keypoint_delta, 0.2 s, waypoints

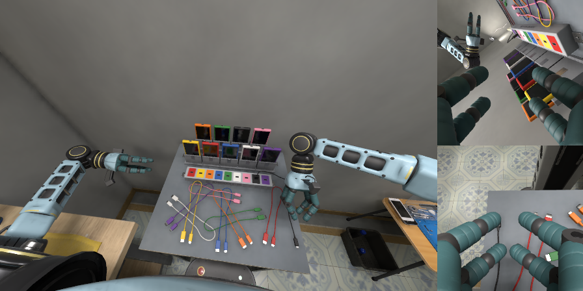R 250 485 148, -4 73 -68, -99 4 9, 16, tips 19 -16 131, 19 16 131, -19 7 128, -19 -12 130. L -275 465 313, 98 21 -2, -16 78 61, 42, tips 19 29 131, 19 -29 131, -19 -29 131, -19 29 131. Base. Camera 620, 0 75 67, 100 0 0

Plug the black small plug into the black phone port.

R555617480450419443444416458t500500500i500501500m500511503r500493501 L500500501500504501501496496t500500500i500500500m500500500r500500500 B500500500
